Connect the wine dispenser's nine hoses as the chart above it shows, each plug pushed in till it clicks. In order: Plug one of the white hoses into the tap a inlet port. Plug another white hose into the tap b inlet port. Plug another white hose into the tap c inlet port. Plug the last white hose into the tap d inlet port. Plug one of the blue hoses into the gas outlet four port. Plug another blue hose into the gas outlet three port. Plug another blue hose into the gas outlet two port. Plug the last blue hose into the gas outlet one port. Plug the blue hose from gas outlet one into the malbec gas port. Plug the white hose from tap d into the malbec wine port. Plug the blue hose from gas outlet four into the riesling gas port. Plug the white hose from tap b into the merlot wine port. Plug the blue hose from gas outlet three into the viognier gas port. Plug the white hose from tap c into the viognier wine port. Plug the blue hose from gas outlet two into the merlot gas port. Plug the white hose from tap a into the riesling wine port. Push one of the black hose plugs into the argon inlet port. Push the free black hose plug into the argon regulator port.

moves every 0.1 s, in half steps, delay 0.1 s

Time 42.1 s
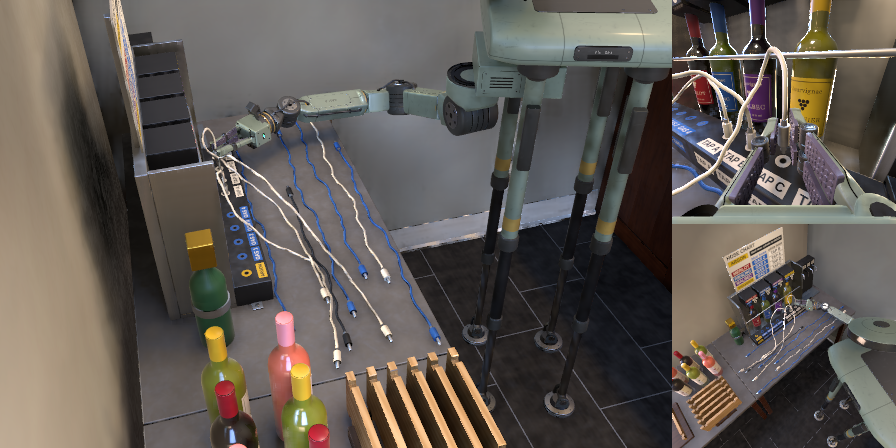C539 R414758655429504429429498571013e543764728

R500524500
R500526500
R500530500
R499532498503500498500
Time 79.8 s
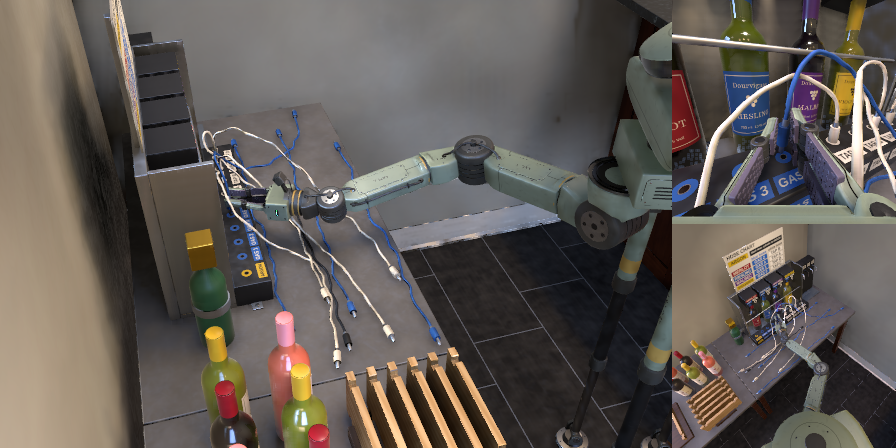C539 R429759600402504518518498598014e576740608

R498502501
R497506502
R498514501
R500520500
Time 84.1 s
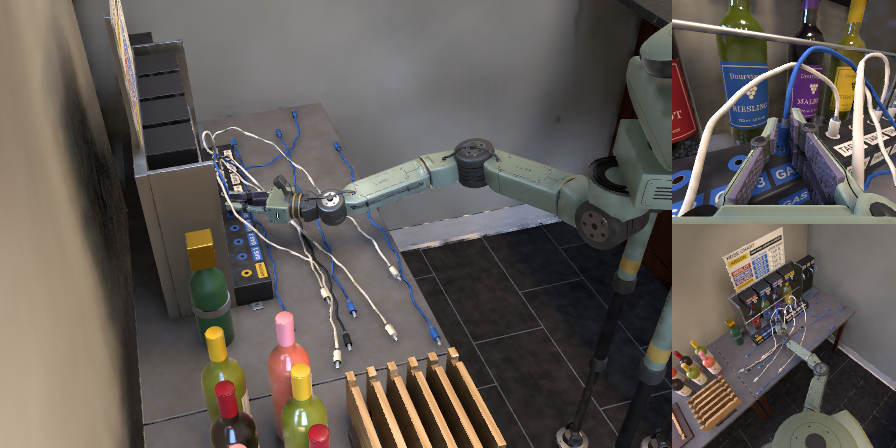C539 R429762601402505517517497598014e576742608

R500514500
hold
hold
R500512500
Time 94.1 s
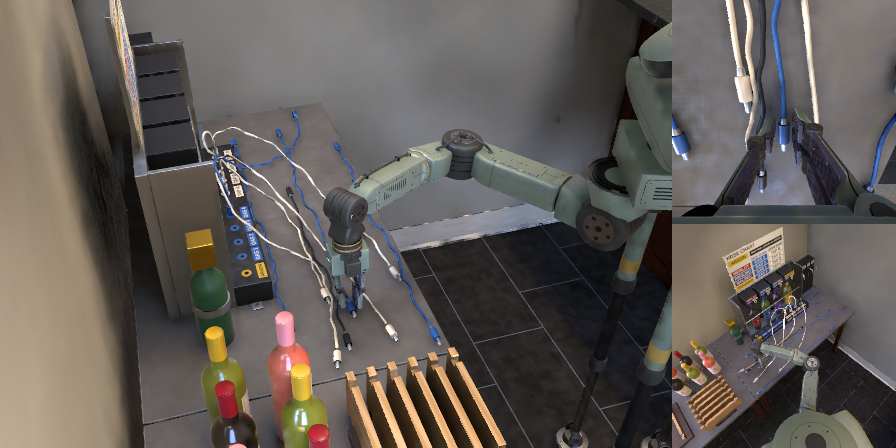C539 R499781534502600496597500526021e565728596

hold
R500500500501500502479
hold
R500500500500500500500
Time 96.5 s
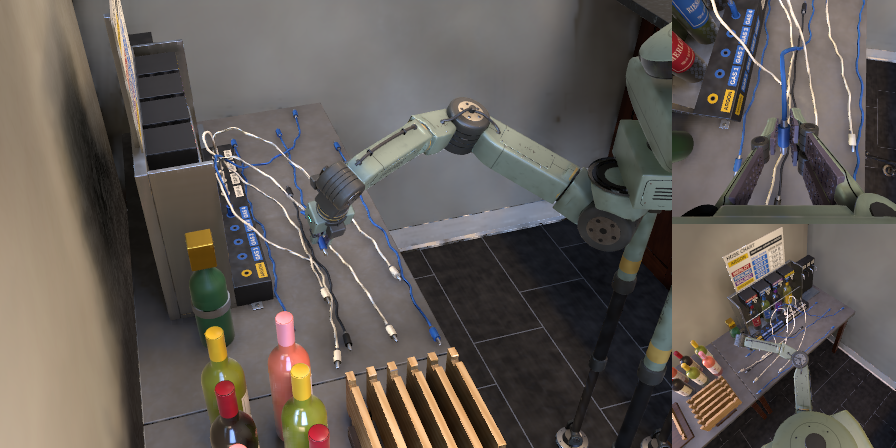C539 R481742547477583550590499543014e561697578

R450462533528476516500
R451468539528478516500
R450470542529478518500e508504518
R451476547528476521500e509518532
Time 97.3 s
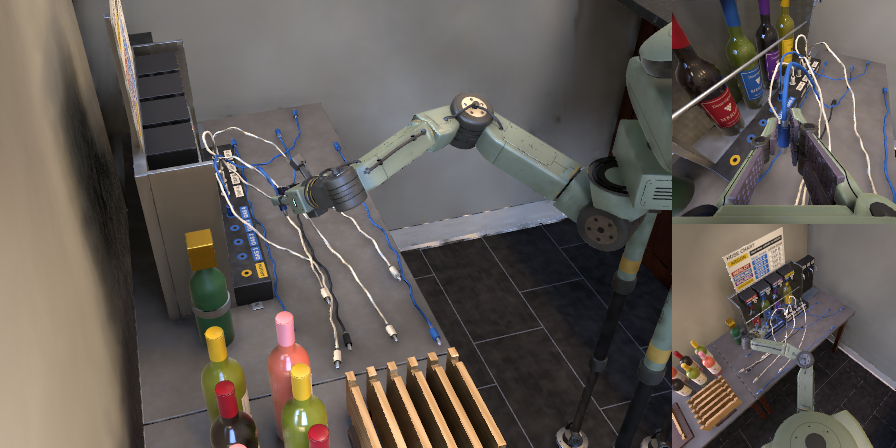C539 R462731565442551563573499568014e564700586

R459496558522476527500e529520550
R464500557521478525500
R465502559519478526500
R465506559518478527500
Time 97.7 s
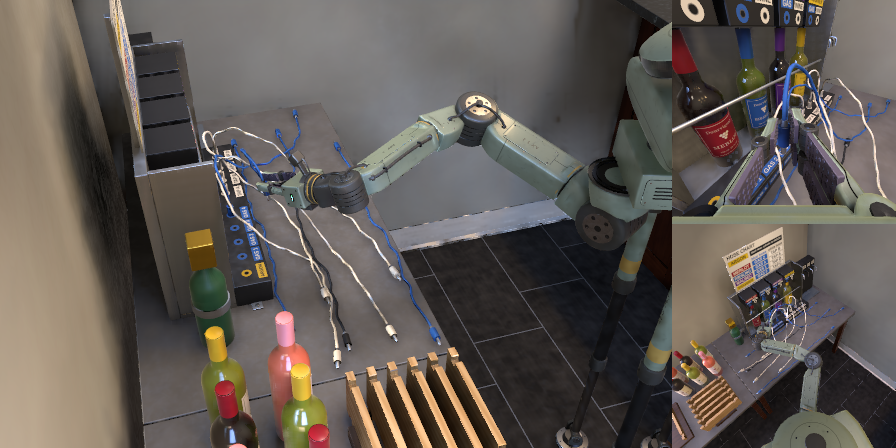C539 R453731577424529558561499579014e570704596

R466508561518476527500
R462510563514474524500
R458520563509472520500
R450544549504470511500
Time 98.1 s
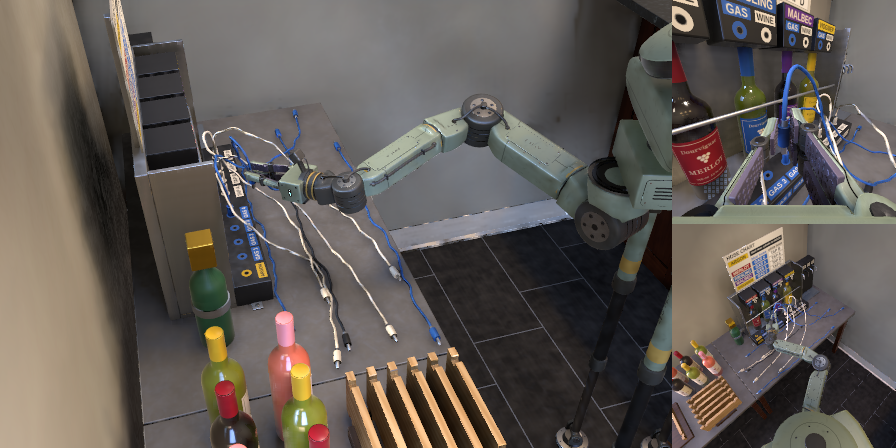C539 R445732590411508546546499589014e576711605

R448572525502466503500
R456590491500464500500e499568510
R470590467500468500500e495570503
R478576462498480501500e487560494
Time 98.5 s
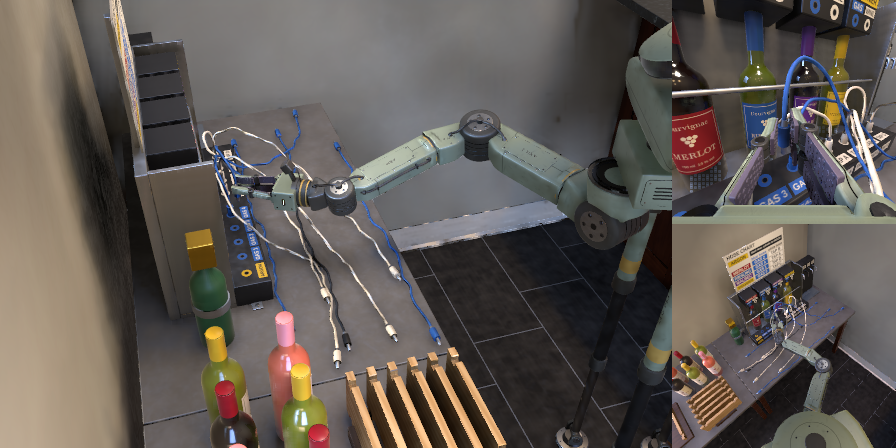C539 R435750591402504520520498598014e577728609

R486552471
R493526483
R499510494
hold
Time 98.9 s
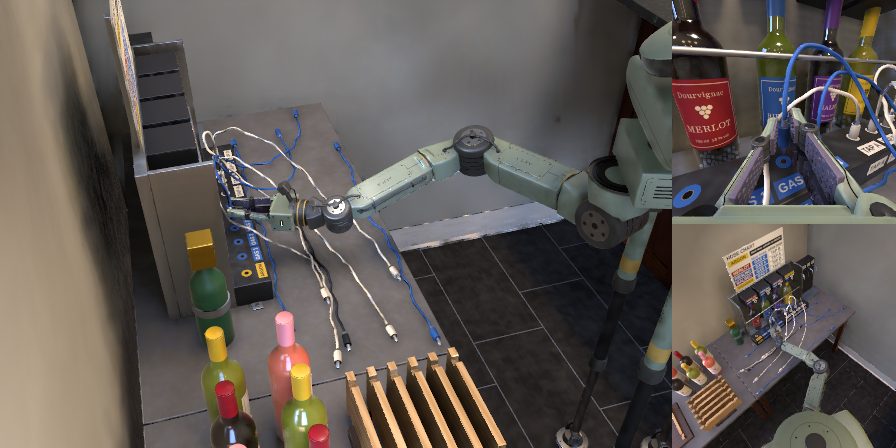C539 R433757587402504517517499598014e575733608

hold
hold
R500510500502500499500
R500520500503500501500
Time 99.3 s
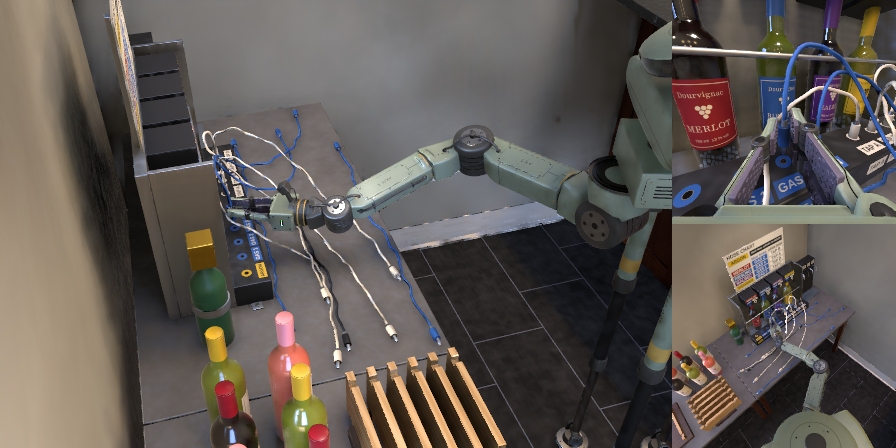C539 R433757587402504517517499598014e575733608

R499524498
R500524500
R500524500
R500530500
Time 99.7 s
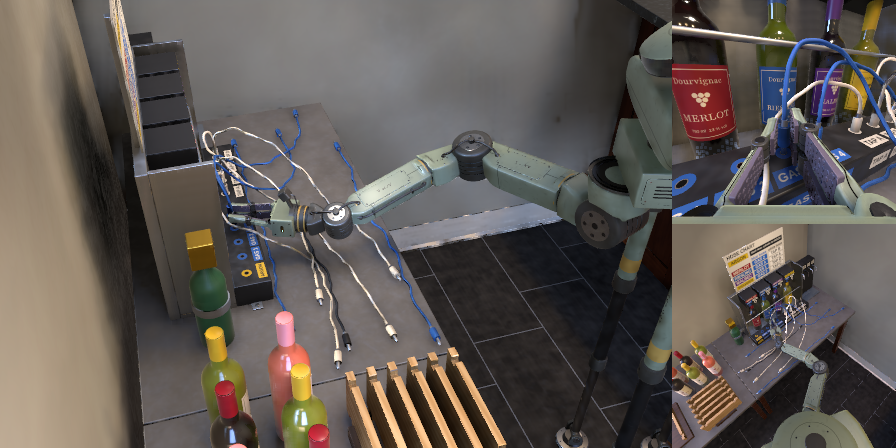C539 R433762587402503517517498598014e575737607

R500538500500500496500
R500540500501500493500
R498552501499500489500
R500554500498500488500
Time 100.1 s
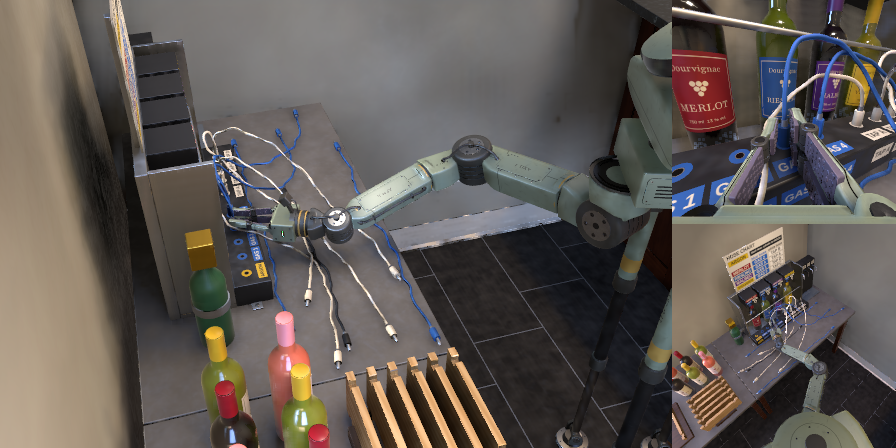C539 R433764587402503517517497598014e575740607

R500556500
R500554500498500488500
R498538501497500490500
R498518501499500494500
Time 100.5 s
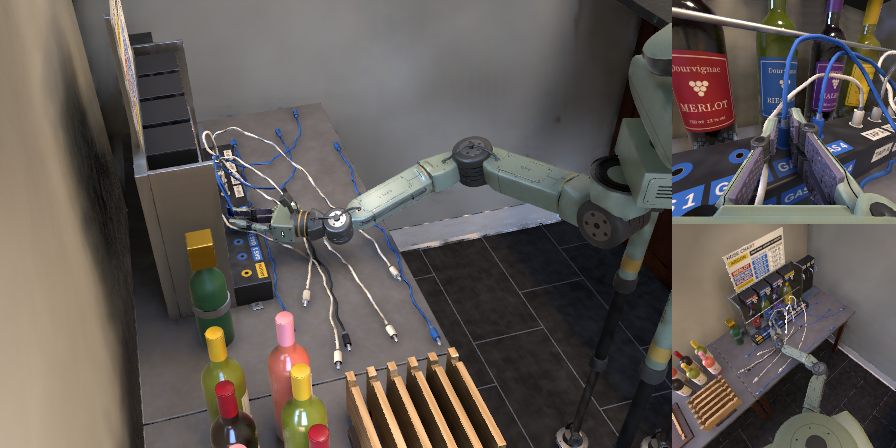C539 R433765587402503517517498598014e575741607

R498506501500500496500
R498494501499500498500
R498492501
hold
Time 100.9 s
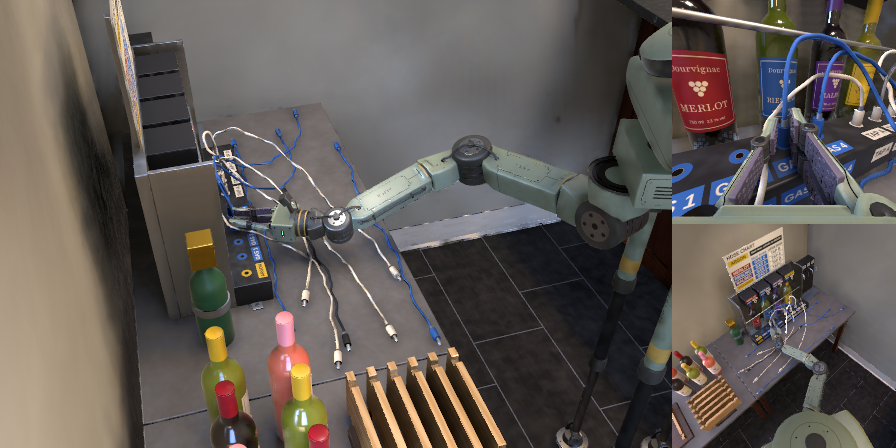C539 R433764587402504517517498598014e575739607

hold
hold
hold
hold
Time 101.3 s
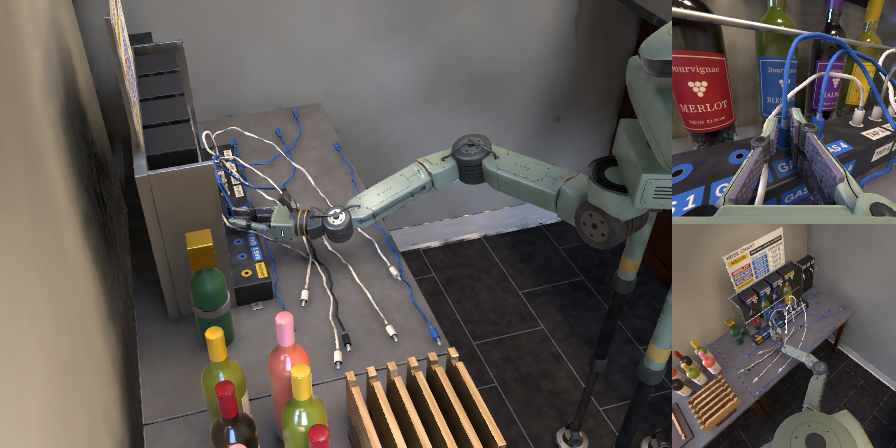C539 R433764587402504517517498598014e575739607

hold
hold
hold
hold
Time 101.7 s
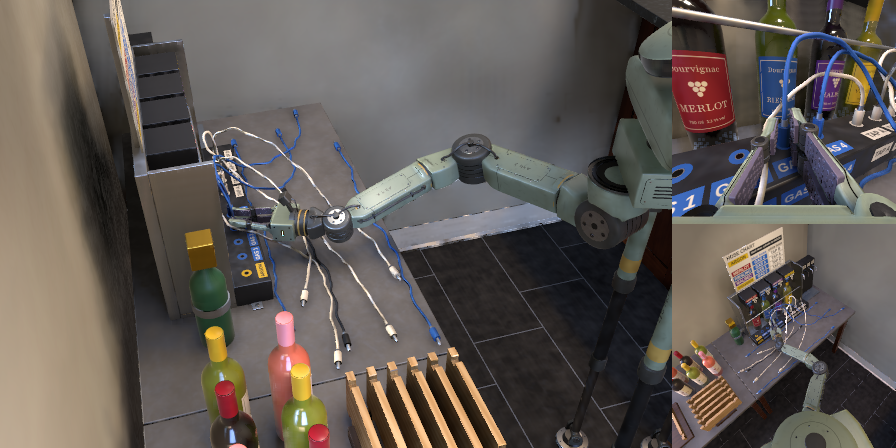C539 R433764587402505517517498598014e575738607

hold
hold
hold
hold
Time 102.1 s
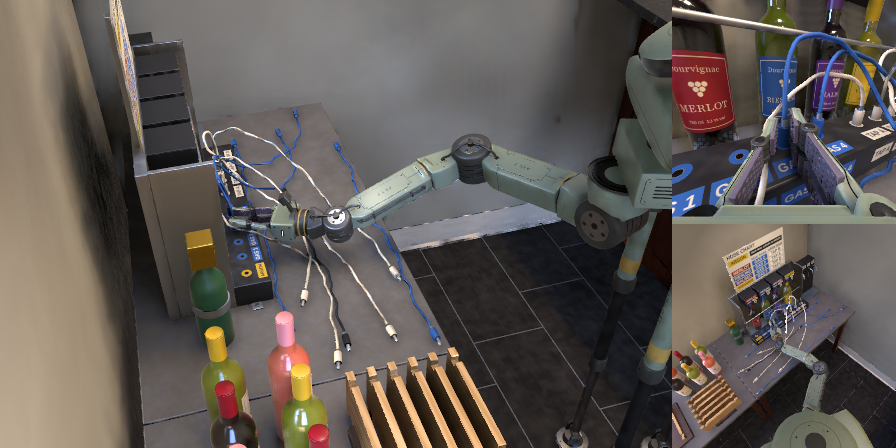C539 R433764587402505517517498598014e575738607

R502498499500500500500
hold
hold
hold
R500498500
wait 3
R500498500500500500513
hold
hold
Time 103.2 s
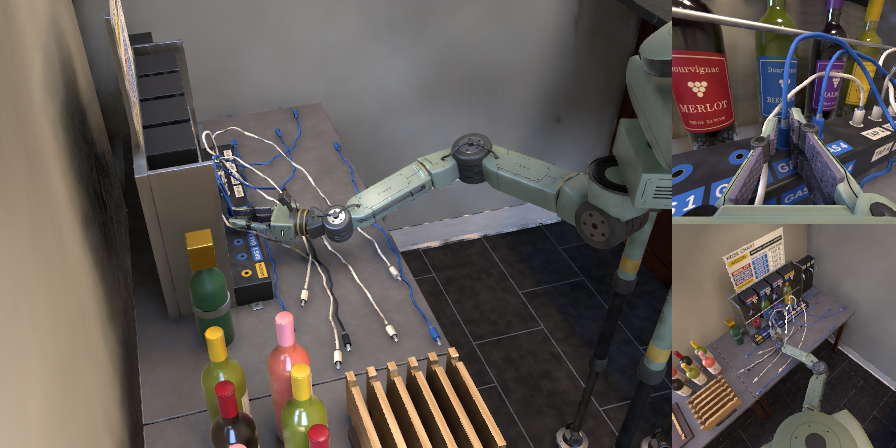C539 R433764587402505517517498598016e575738607

R502504499
R503504498
R523496496501500502500
R544486493
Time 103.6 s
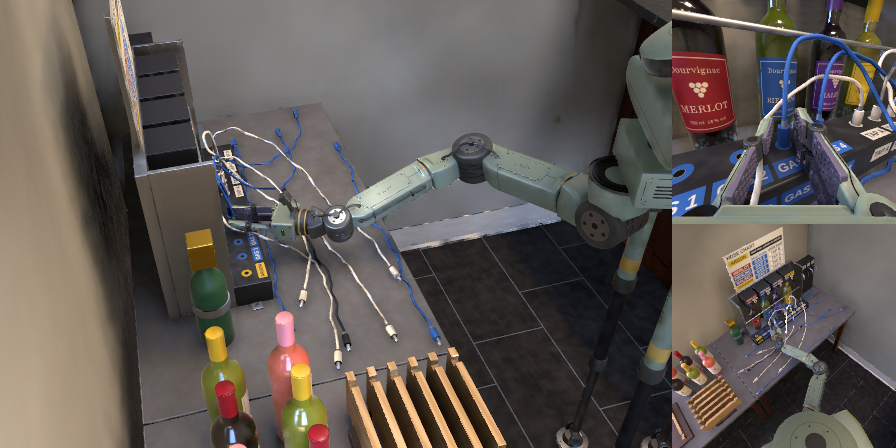C539 R433764587402505517517498598027e575738607

R561462493498506492500
R563438490495514482507
R550418490492524470500
R532412491489530460517e490370471
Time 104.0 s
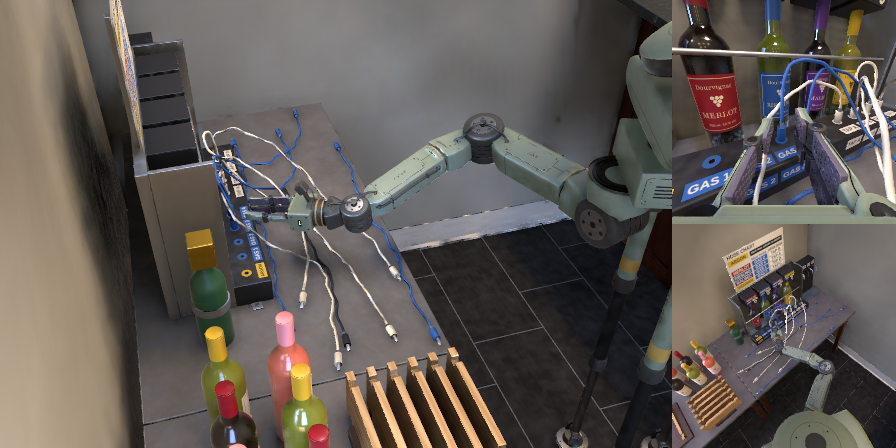C539 R447752585405516527527499596031e582720612

R524418470484532456500e475394452
R527432439479534455513e457416432
R530456407476536454500e435446415
R530480391473538453500
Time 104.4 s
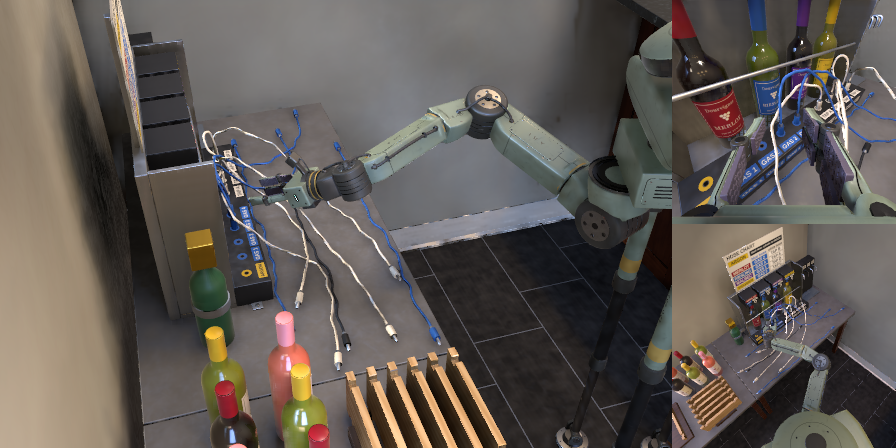C539 R452738577420544541546500589051e577705604

R528500387470538455500
R527506381466538457500
R528508383466536460500
R527508381463536463500e443506379
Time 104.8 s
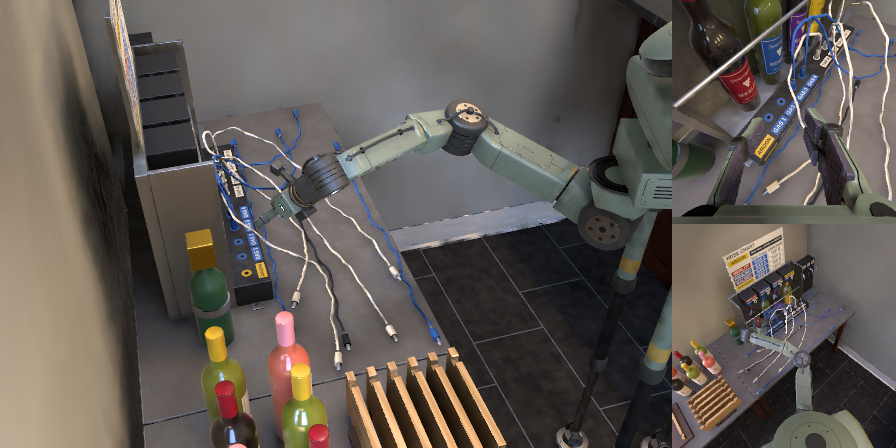C539 R458738550455578544570500571052e558702576

R529514385461538467500e453510382
R526522388460538470500e466520391
R522548405456536472500
R517578424454536476500
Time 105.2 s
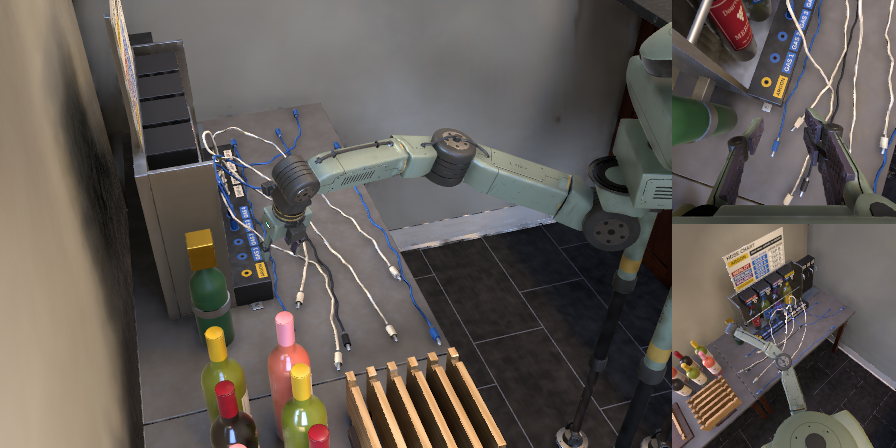C539 R463742529483594528585500552052e551704558

R510598457456534479500
R504606479456534484500
R502592495468526488500
R500572500484512495500e501540530
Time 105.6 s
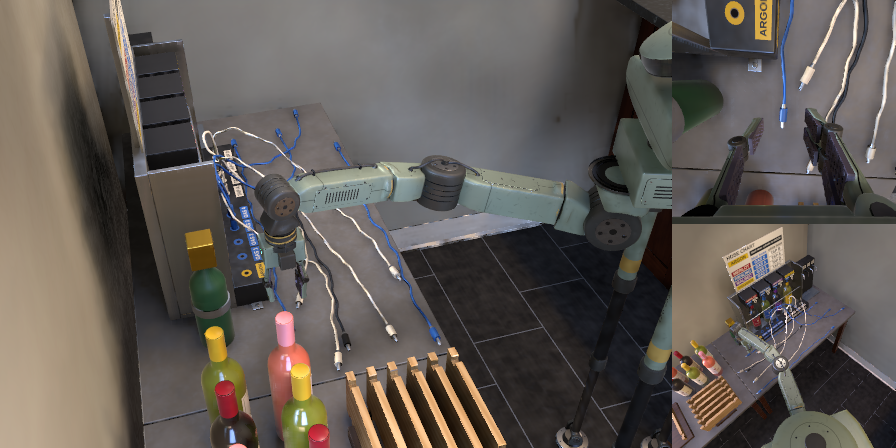C539 R465763521501600499596500529052e547717553

R500540500
hold
hold
hold
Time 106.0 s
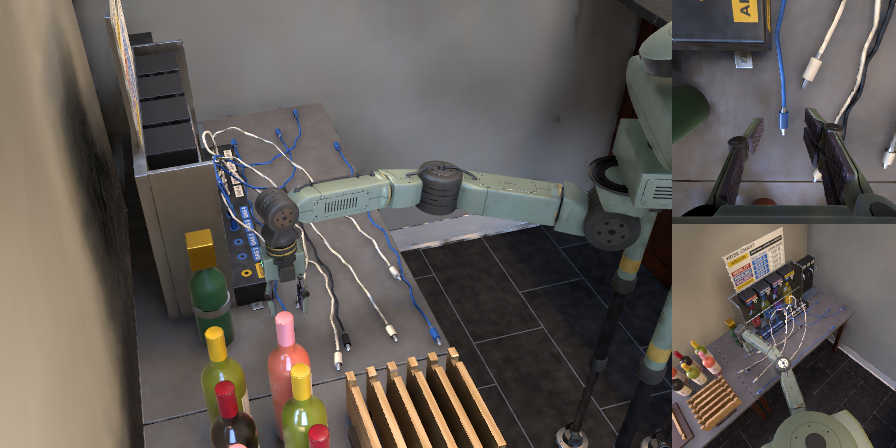C539 R465770520501600495596500527052e547723557

hold
R500500500
R500502500500500500469
R500512500
R500522500
R500528500500502500500
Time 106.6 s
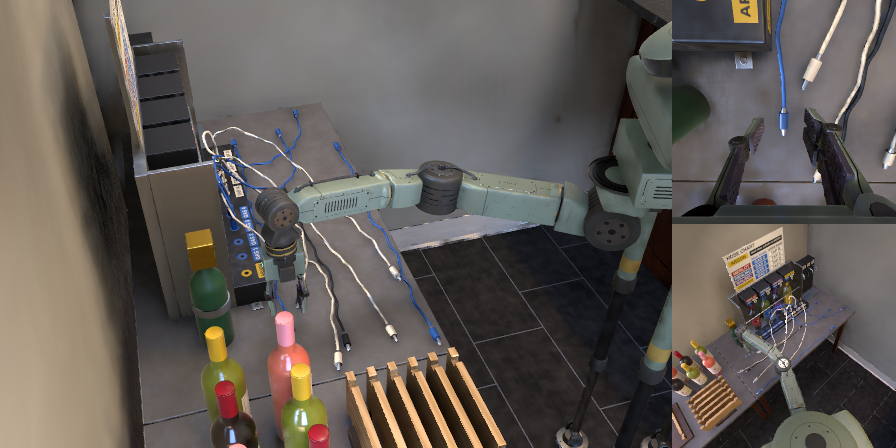C539 R465772520501600495596500527044e547724558

R500530500
R500530500
R500528500
R500526500500502500500
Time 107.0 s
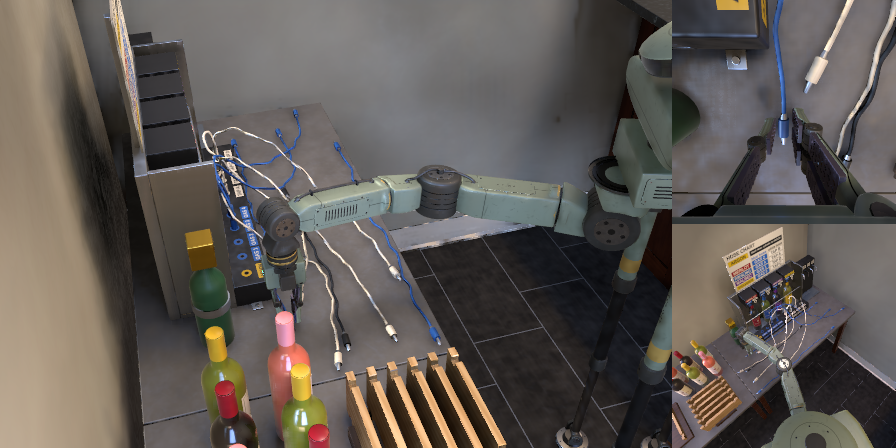C539 R465777520501600495597500526021e547727559

R500520500
R500510500
hold
hold
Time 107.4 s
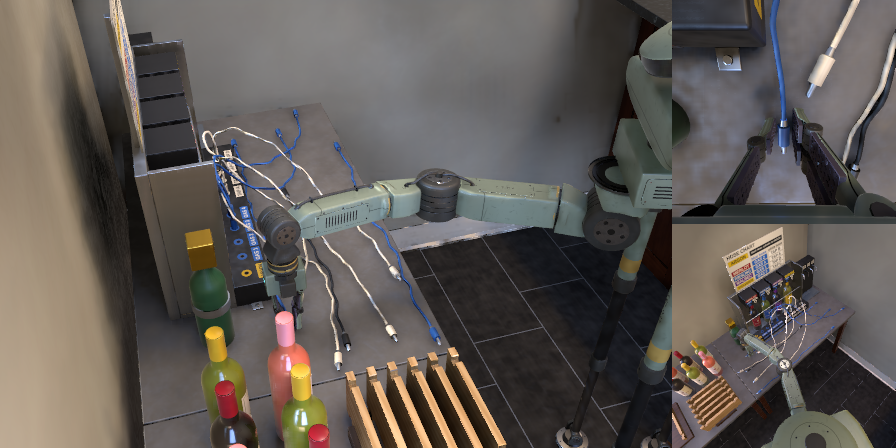C539 R465781521501600495597500525021e547729559

R499500498500500500479
hold
R500500500
hold
hold
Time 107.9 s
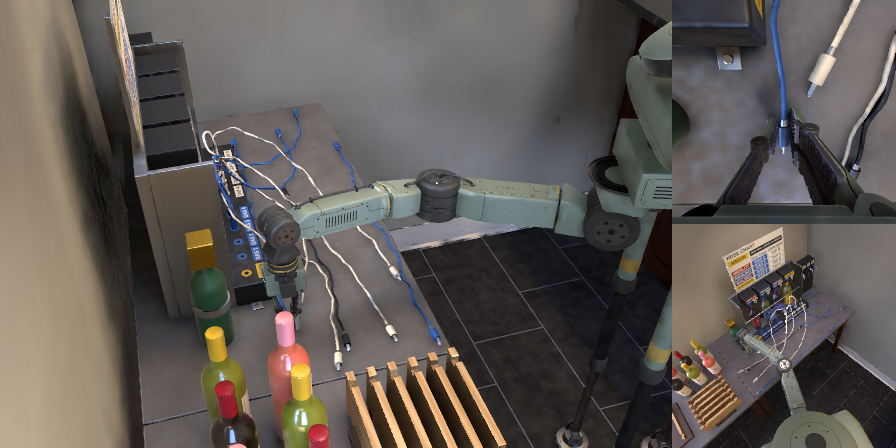C539 R465781520501600495597500525015e547729559

hold
hold
hold
hold
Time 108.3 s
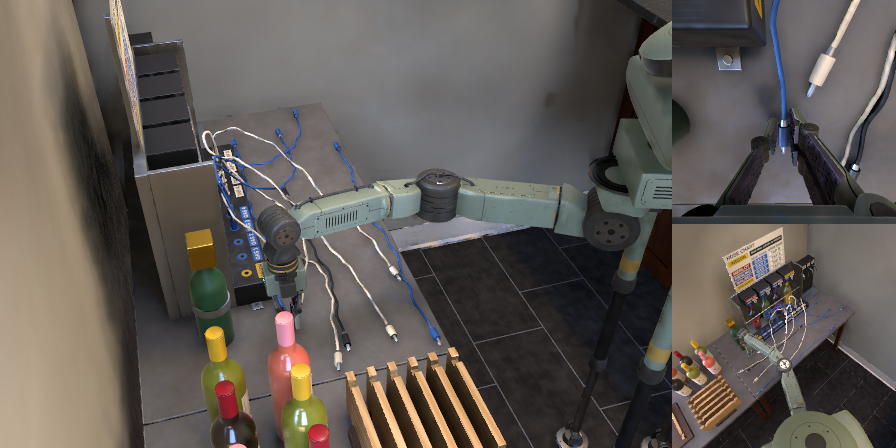C539 R465781520501600495597500525014e547729559

hold
R499476503
R498450508503500501500
R496434514516500505500
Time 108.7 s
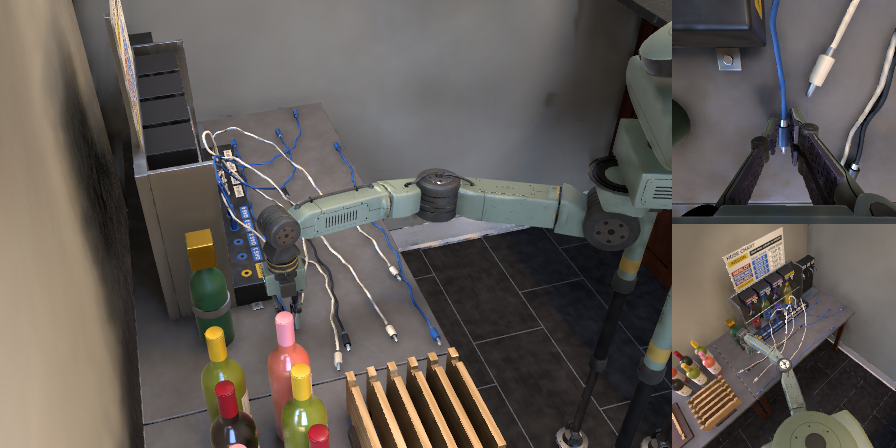C539 R465780521501600495597500525014e547729559

R495432516530500508500e500446475
R496430518537498509500
R494432522537498509500
R493436525535496510500
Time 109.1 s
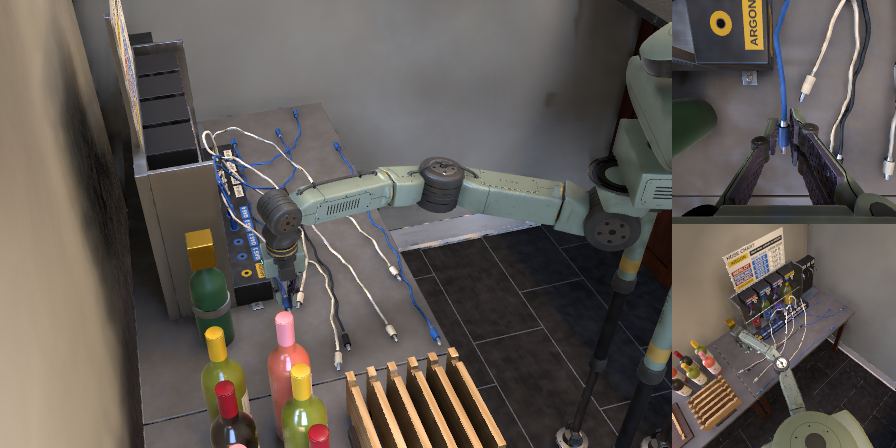C539 R464763525496599516597500526014e547716553

R491438526535492510500
R492442527534486511500
R492444527532480512500
R492450530529478511500e511464519
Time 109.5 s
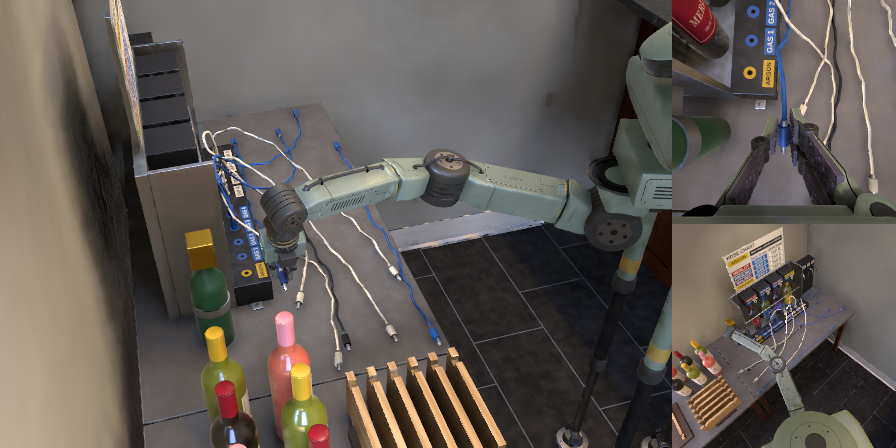C539 R463750530486591540594500534014e549709551

R489450534529478511500e513464523
R488452536528478514500e512466530
R488456539527478515500
R486462545528478516500
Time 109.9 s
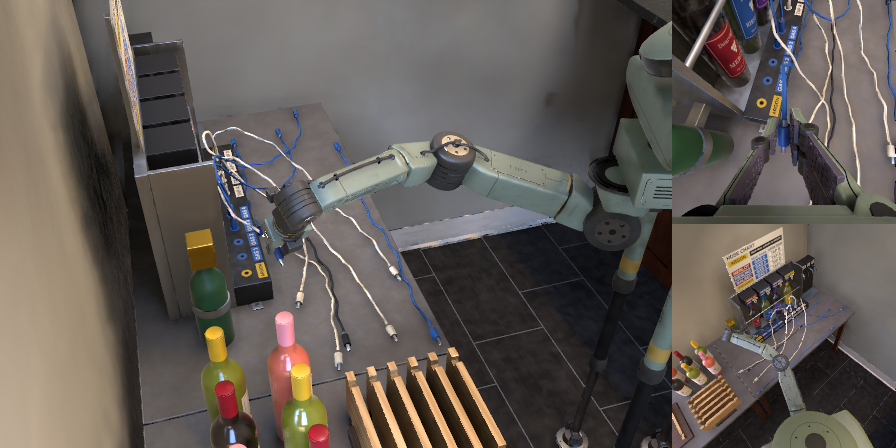C539 R461741536472580553588500547014e551704556

R484468546526478517500
R482472549526478517500
R482478554524478518500
R482484554525478520500e521510566
